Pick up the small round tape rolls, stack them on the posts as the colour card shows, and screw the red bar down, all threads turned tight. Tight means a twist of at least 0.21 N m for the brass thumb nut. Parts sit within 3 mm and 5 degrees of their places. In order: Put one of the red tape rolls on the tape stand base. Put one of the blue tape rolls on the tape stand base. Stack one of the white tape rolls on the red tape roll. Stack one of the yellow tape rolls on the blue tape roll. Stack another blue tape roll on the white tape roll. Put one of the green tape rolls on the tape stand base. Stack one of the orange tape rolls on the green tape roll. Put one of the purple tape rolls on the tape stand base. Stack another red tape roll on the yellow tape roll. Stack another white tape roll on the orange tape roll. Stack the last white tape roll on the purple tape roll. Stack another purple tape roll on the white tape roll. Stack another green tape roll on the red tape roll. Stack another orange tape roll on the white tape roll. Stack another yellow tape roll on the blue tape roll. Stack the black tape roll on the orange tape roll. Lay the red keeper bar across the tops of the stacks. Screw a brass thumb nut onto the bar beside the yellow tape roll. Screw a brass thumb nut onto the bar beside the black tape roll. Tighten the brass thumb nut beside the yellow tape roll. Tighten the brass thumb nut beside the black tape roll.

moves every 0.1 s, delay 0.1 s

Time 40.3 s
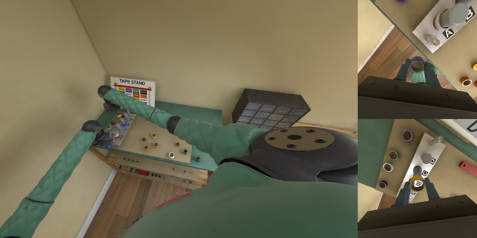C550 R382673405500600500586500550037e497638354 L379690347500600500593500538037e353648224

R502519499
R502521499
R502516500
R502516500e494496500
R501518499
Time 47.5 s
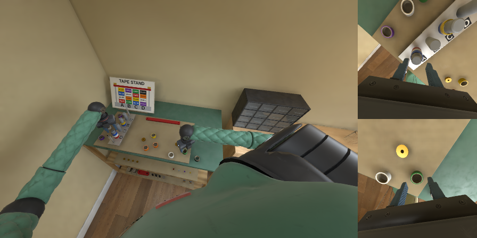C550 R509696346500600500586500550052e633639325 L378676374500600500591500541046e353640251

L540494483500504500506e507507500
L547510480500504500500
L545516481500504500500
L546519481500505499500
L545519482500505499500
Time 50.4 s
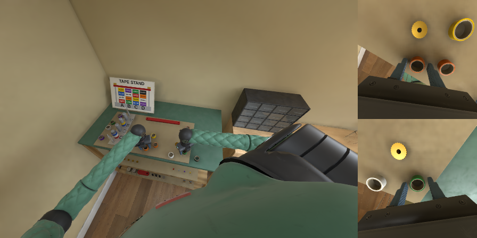C550 R508706346500600500586500550052e631642323 L436706353500600500597500523052e373660244

hold
hold
hold
R499497499 L499497499
R498489499 L498490498
R494480501 L496482496
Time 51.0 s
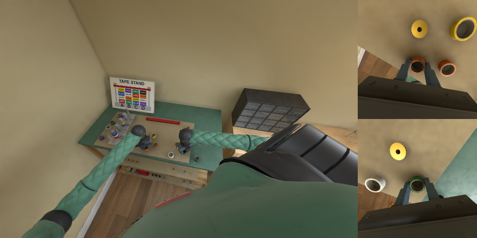C550 R508706346500600500586500550037e631642323 L436706353500600500597500523037e373660244

R480475506 L487476489500499500500
R464475511 L476474481500498499500
R453481514 L466479474500497499500
R449486516 L461485471500497500500
R449489516 L461489470500497500500
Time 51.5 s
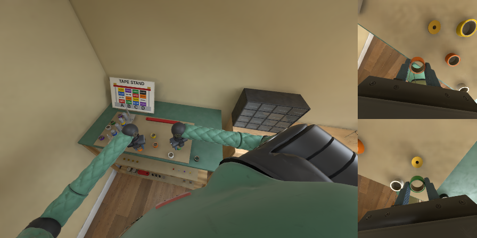C550 R492695352500600500586500550037e612652330 L425695344500600500596500526037e362656233

R449488517 L463489471500497500500
R449489517 L469491474500497500500e478487474
R450489517 L474492479
R449489517501500500500 L480493484500499500500
R448488517e442504521 L485495488499499500500
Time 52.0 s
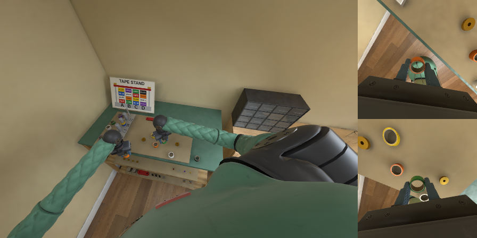C550 R465690361500600500586500550037e583660339 L408691331500600500595500530037e352650218

R450489516e445498522 L493497493
R449488517e449488531 L498498497
R451489516e450485529
R450488518e447489521
R451489516e446493513
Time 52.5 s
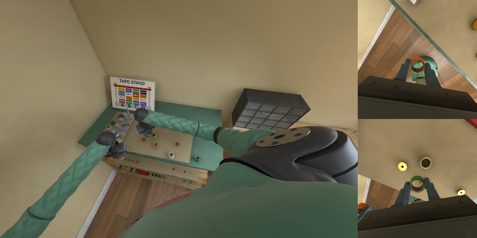C550 R438685370501600500586499550037e557656351 L406690329500600499595500531037e352649216

R450488517
R450488517
R450489516
R451489516
R452489517
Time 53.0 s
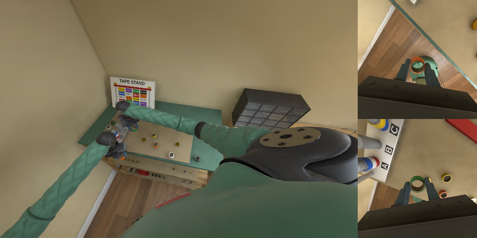C550 R411680379501600500586499550037e529650356 L406690329500600499595500531037e352649216

R452488517
R454489516
R459490514
R465491512
R475493509
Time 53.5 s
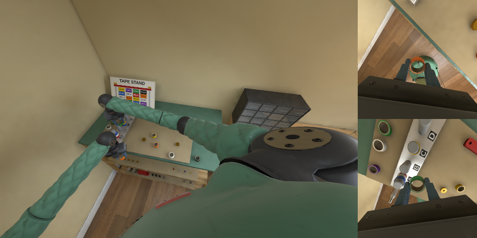C550 R386675388501600500586499550037e505640357 L406690329500600499595500531037e353649216

R483494507
R492496504
R498497501
hold
hold
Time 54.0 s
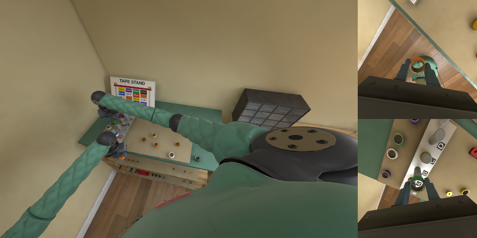C550 R379673390500600500586500550037e500637357 L407690329500600499595500531037e353649216

hold
hold
R503499500 L502499500
L503499500
hold
hold
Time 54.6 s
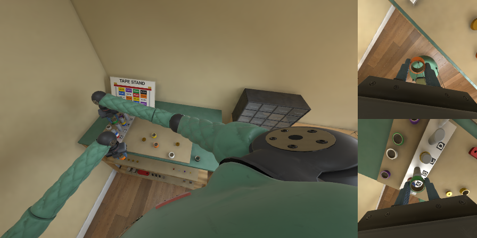C550 R379674390500600500586500550037e501637357 L407690329500600499595500531037e353650216

hold
R501509500
R501520500e495499497
R502522499
R501517500
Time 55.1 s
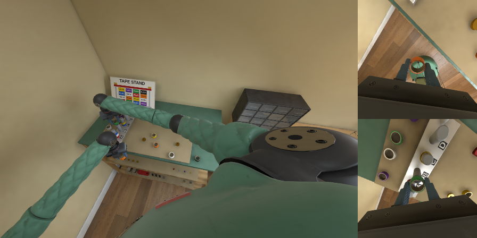C550 R379681390500600500586499550037e501638356 L407690329500600500595500531037e353650216

R502521499
R501527499
R502531499
R501533499
R501526500
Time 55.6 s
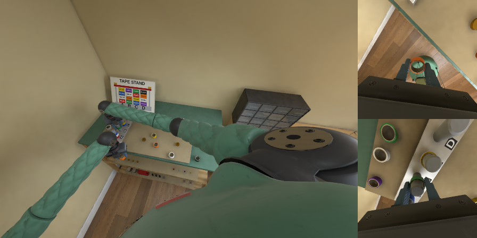C550 R379696390500600500586500550037e501642352 L407690329500600500595500531037e353650216

R501517500500500500510
R502508499500500500509
R502503499
hold
R501496499
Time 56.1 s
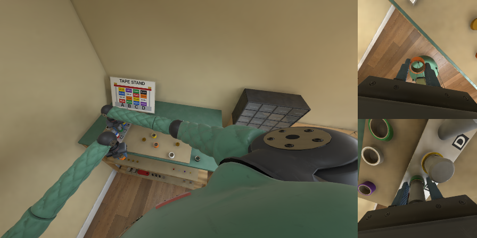C550 R379702391501600500586499550046e500643351 L407690329500600500595500531037e353650216

R501482499
R501466500
R501452500e496485513
R504448499 L501498502
R519460501 L496495511500505500500
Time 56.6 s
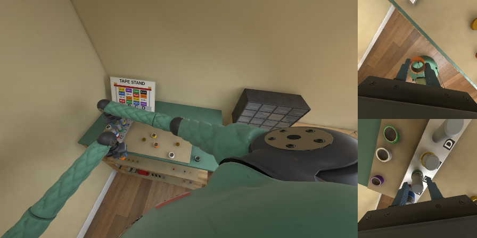C550 R380684390500600500586499550046e502639356 L407690329500600500595500531037e353650217

R536476502 L492492521500511500500
R550492503 L488490530501515501500
R555502502 L486489535501517501500
R558508502 L484488537500519500500
R555508501499500500506 L485488536500519500500
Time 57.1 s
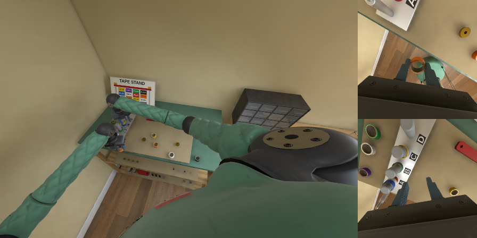C550 R403679392500600500586500550046e524645359 L400686345500600500600500504037e349644230

R556508502e549507502 L485488536500519500500
R557506502500500500500 L484488537500519500500
R556506502 L485488536501519500500
R557508501 L485488536501519500500
R555507502 L485488536501518501500
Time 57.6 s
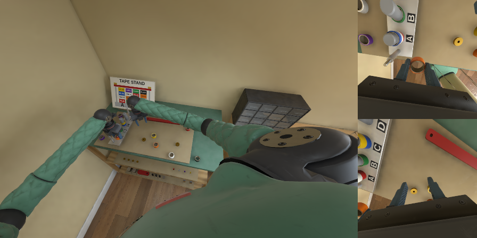C550 R433684393500600500586500550052e553650358 L390681364500600500595499469037e347635246

R555507503 L485488537500518501500
R555507502 L486488536500518500500
R556507502 L484488535501518500500
R555506501 L486489530501516500500
R555506501e547490495 L488490526501514501500
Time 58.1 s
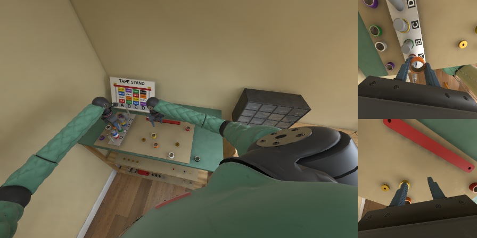C550 R462688394500600500586500550052e581648353 L382675383500600500580500440037e347626261

R554506501 L492493519500510500500
R555506502 L494494513500508500500
R556507502 L495496506
R553506501
R553506501 L499499499
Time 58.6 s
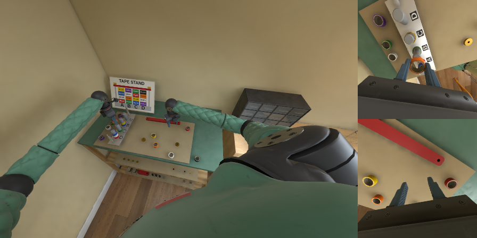C550 R490692396500600500586500550052e608640348 L378673390500600500572500431037e348622266

R552506501
R545505501
R538504501
R530503501
R521502500
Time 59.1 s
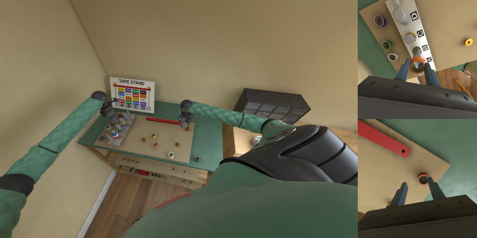C550 R513696398500600500586500550052e627630343 L378673390500600500572500431037e347622267

R511500499
hold
hold
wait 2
L500498498
R499498498 L499498497
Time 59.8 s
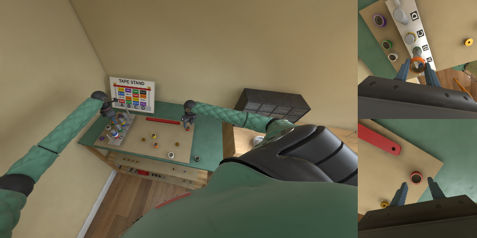C550 R516696398500600500586500550052e629628342 L378673390500600500572500431037e348622266

R498498498
hold
hold
hold
L500509499
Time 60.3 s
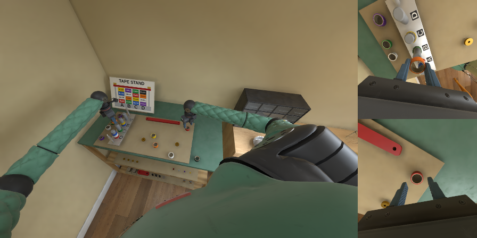C550 R515696398500600500586500550052e629628342 L378673390500600500572500431037e347622266

R500498498 L499519499
L499521499
L500517499
L500517498
L500519498e507504505
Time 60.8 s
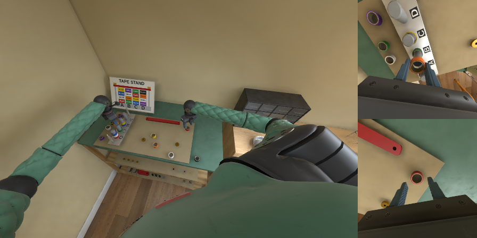C550 R515696397500600500586500550052e629628342 L378683390500600500572500431037e350626266

L500523499
L500526499
L500523499
L499516498501500500510
L500508498501500500509
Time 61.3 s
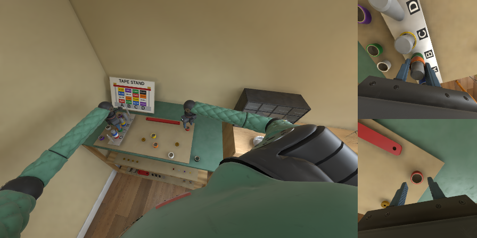C550 R515696397500600500586500550052e629628342 L378696390500600500572500431038e352629265

hold
hold
L499496499
L499483499
L499467499500501500500
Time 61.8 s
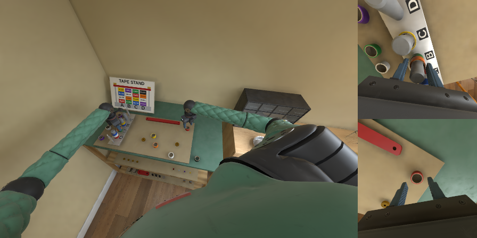C550 R515696397500600500586500550052e629628342 L378694390500600500572500431046e352629265

L498456504500504500500
L496456510500507500500
L494469519500512500500
L492488524499517500506
L491497528500519500500
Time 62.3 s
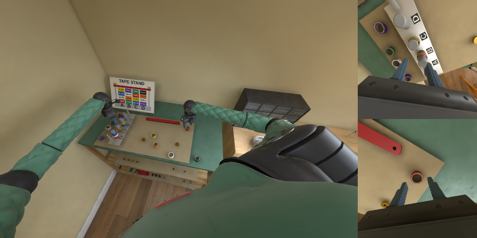C550 R515696398500600500586500550052e629628342 L375678398500600500559500419046e350620273

L490500528501519500500
L490502526500518500500
L490502526500518500500
L490506526501519500500
L490511527501519500500
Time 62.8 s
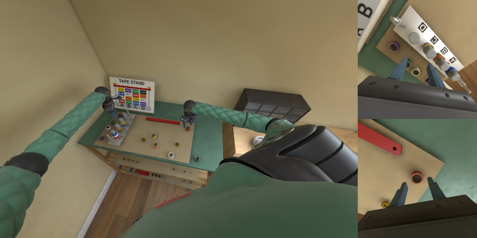C550 R515696397500600500586500550052e629628342 L370680412500600500528500404052e357614286

L491518527501518501500
L491522526501518501500
L492524523501516500500
L493522519500513500500
L494517513500510501500
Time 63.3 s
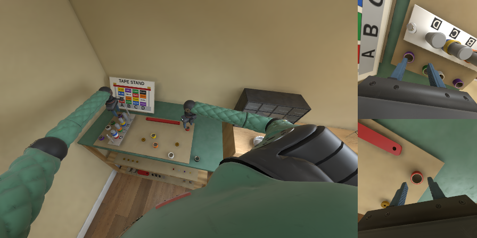C550 R515696397500600500586500550052e629628341 L365692426501600499497499400052e372610301

L496511508501507501500
L498506502501504501500
hold
hold
hold
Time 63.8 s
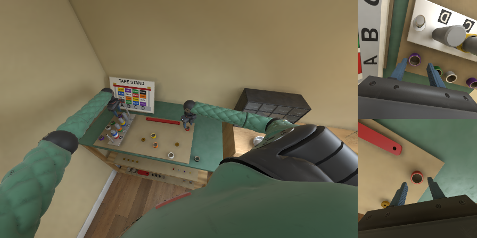C550 R515696397500600500586500550052e629628341 L364696429500600500490500400052e377609305

hold
R500498499 L500497498
Re496507505 Le511499511
Re497511506 Le507504510
Re497515506 Le506508509
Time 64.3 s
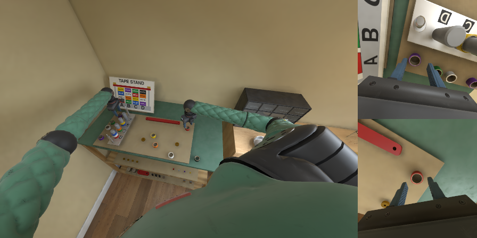C550 R515693397500600500586500550052e629627342 L364693429499600500490500400052e375608305

Re497514505 Le507508509
R500498499e496514505 L501498499e508507509
Re496512505 Le510505510
R500499499
hold
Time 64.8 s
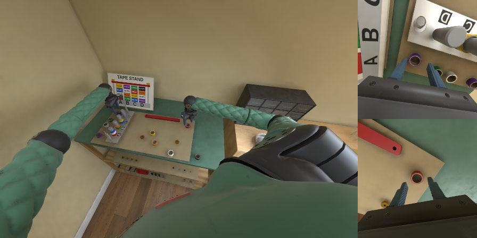C550 R515686397500600500586500550052e630624344 L364686429499600500490500400052e372605304

hold
L500499497
hold
hold
R500507499 L497507501500500499500
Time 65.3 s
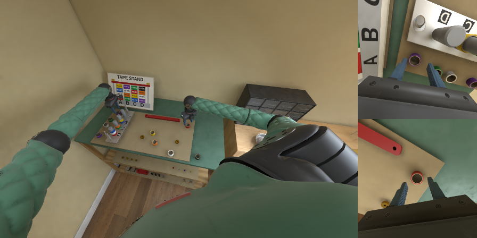C550 R515686397500600500586500550052e630624344 L364686429500600500490500400052e372606304

R500516498 L495515503
R500519498 L497518502
R500515499 L499515499
R500511498 L500511497
R500508498500500500477 L500507496501500500478
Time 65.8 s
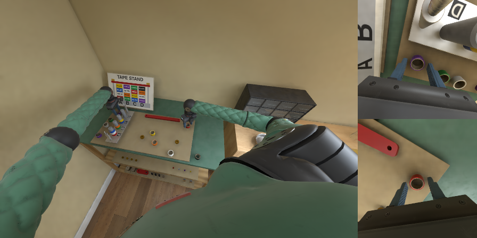C550 R515695397500600500586500550052e629627342 L362695431500600499490499400052e380607308

R499504498 L500503496
hold
hold
hold
R500499499 L501498498500500500492
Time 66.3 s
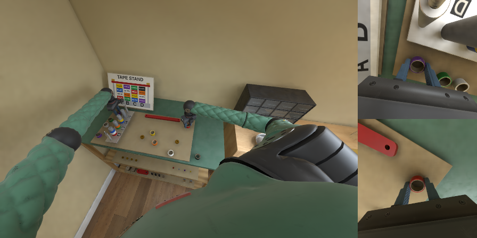C550 R515696397500600500586500550037e629628342 L362697431500600500490500400037e380607308

R500497499 L501496498
R498489499 L501488497
R493479499 L500477497
R479474499 L499462497
R464475500 L500452495500499499500
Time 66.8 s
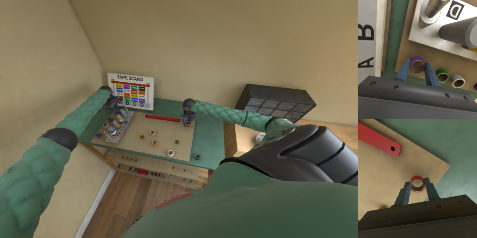C550 R511690397500600500586500550037e626628344 L362688430500600500490500400037e375606306

R453480502 L502453482500494499500
R449486503 L505459468500490500500e464499474
R448488502 L505466458500487500500
R446488501 L507469453499484499500
R447489502 L509478449499483498500
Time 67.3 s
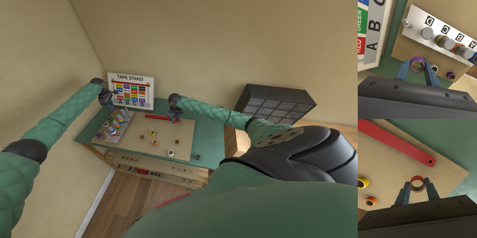C550 R485682398500600499586500550037e603639353 L365667415500600501509501400037e354606287

R448489502 L510484447499483499500
R447489502 L509489445499482499500
R448489502 L509490446499482499500
R447489502 L509491445499482499500e482511463
R447488503 L509493446499482499500e484509464
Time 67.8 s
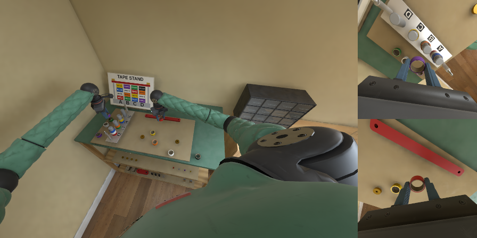C550 R457677400500600499586500550037e575644360 L371661387500600501540501409037e340613263

R446488502 L509494445499481499500
R447489502 L509497445499481499500
R448489502 L509501445499482500500
R448489502 L510506446499482500500
R449488503 L509519453499484499500
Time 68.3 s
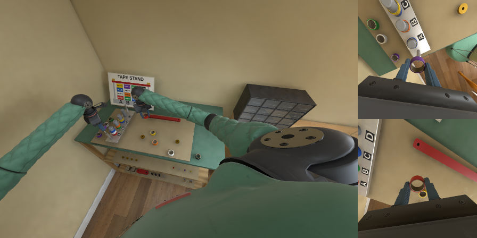C550 R429672402500600499586500550037e547643364 L376660359500600500569500427037e333618240

R448489503 L508530462500487499500
R447489503 L506536474500491500500
R449489503e444482504 L504534485500495500500
R449488503 L503528492
R452489503 L503519495500499500500
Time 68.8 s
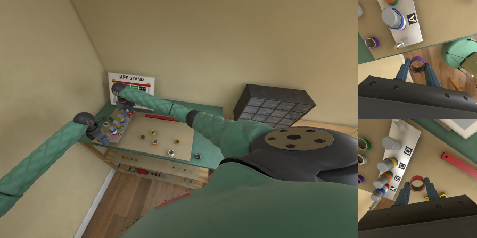C550 R401667404501600499586500550037e519636366 L378677347501600500578499438037e335625228

R458490502 L502508498
R464491502 L502502499
R473493501
R481494500
R491496500
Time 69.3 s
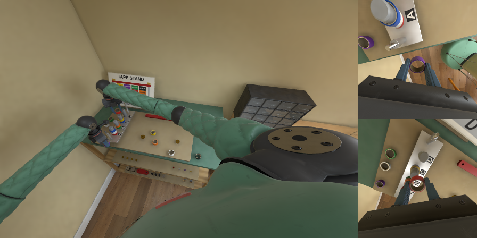C550 R383663405500600500586500550037e502629365 L379680347501600500579500438037e336626227

hold
hold
hold
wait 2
R502498500
L502498500
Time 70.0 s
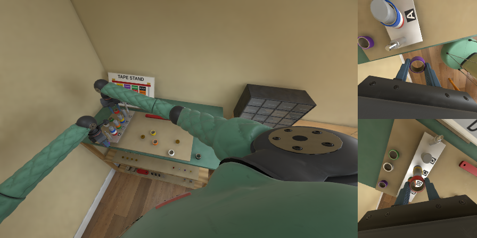C550 R382663405500600500586500550037e501628364 L378680347501600500579500438037e336626227

R503498500
hold
L502499500
hold
R501505499
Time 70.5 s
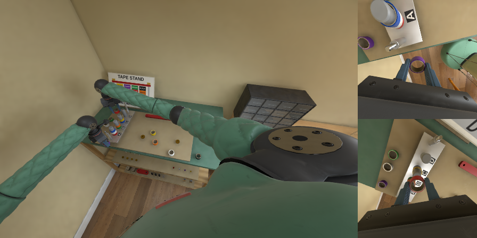C550 R382663405500600500586500550037e501628364 L379680347501600500579500438037e336627228

R501515499
R501521499
R501520500
R501519500
R502519499
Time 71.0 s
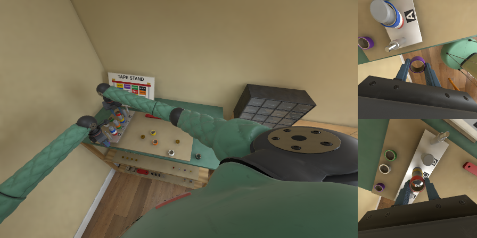C550 R382672405500600500586500550037e501631362 L379680347501600500579500438037e336627228

R502520499
R501518499e492499497
R501512499500500500510
R502505500500500500509
hold
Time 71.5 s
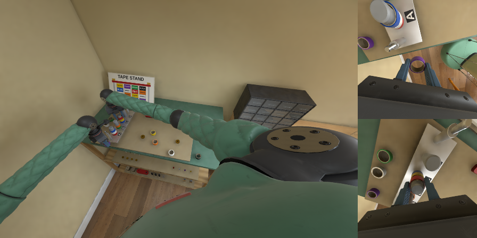C550 R382681405501600500586500550047e501633361 L379680347501600500579500438037e336627228

hold
R501490499
R502476499
R510467494 L501490501
R524470485 L502475502500502500500
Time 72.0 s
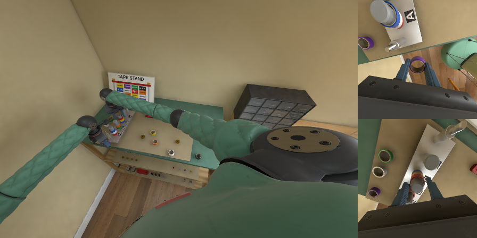C550 R383676404500600500586500550046e503632362 L379680347501600500579499438037e336626228

R536482477 L503463507500506501500
R543496473 L503460514500511501500
R547505471500500500506 L503465520500515500500
R546508471e540519494 L502479522499516500500
R545508470e540517494 L502490524500517500500
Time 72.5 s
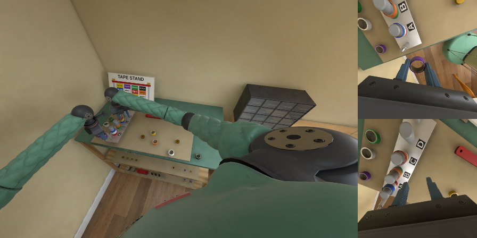C550 R402671392500600501586500550052e525643361 L379663354501600500567500425037e333619237

R546507470e544509500 L503496525500519500500
R546508470e546502505 L503498523500519500500
R548507470e547500503 L504498524501518500500
R548508469e547495506 L503499524501518501500
R547507469e546495504 L504499523501518501500
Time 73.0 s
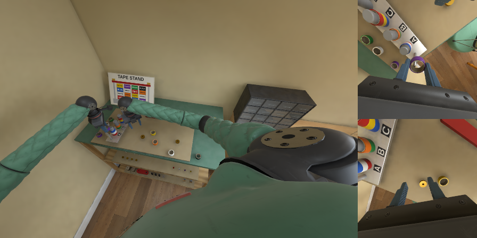C550 R426675376500600501586500551052e552645362 L380662367501600500538500408037e336616249

R546507471e543501496 L503498523500518500500
R545508470e541505490 L503499523500518500500
R546508470 L503499524501518500500
R546507470 L503499523501518500500
R545507470 L503498523500518501500
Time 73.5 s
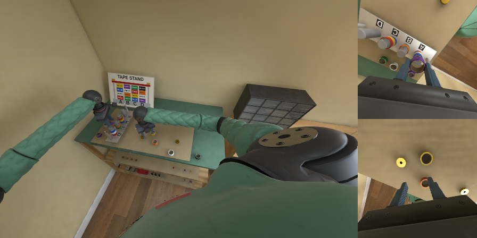C550 R450679361500600501586500551052e576646358 L381662379501600500505500400037e339612261

R546508469 L502499524500518501500
R544507471 L503499523501518500500
R544507471 L502499523501518500500
R541506472 L502499523500518500500
R535505476 L502498523500518500500
